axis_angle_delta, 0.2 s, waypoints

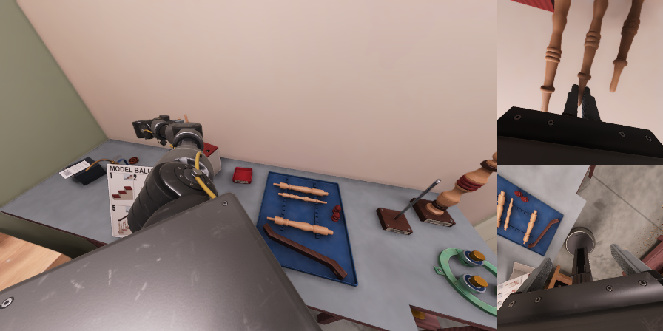R 443 -110 565, 0 0 -100, 0 -100 0, 110. L 184 985 323, 82 50 -27, -52 85 0, 9. Base. Head 60 42. Camera 91 69 758, 37 64 -67, 87 -50 0

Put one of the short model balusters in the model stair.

right position: 0.1 0.3 0.0; rotation: -0.98 0.16 -0.11 0.1
left position: 0.3 0.3 -0.1; rotation: -0.24 -0.96 -0.17 0.4; gripper: 0.0
base: 0.0 0.0 0.0
